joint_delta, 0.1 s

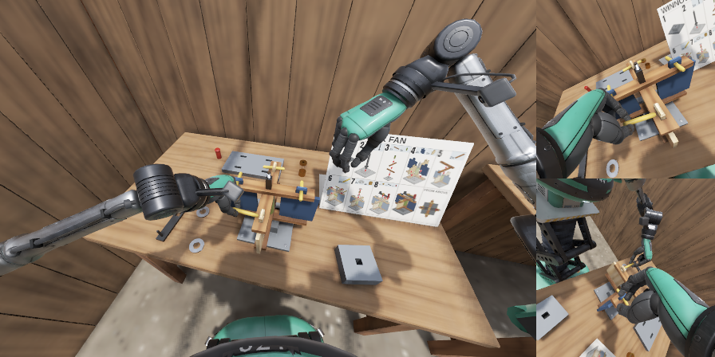R joints 55 51 -26 108 107 -104 -51, 399 -199 335, 0 0 -100, -23 97 0, 11, tips 15 34 124, 24 60 125, 7 60 125, -10 40 66, -21 39 60. L joints 47 54 -57 138 38 -75 66, 385 60 206, -4 -23 -97, -98 21 -1, 0, tips 15 -35 124, 16 -55 126, 6 -45 63, -10 -43 56, -22 -42 50. Torso joints 277. Base. Head -3 41. Camera 123 -5 592, 68 -4 -73, -6 -100 1

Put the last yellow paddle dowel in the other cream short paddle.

R500500500500500500500501t500499500m500501500r500500500l500500500 L498489495501484487516500t502491498i501510497m500500500r500500500l501501501 B500500500
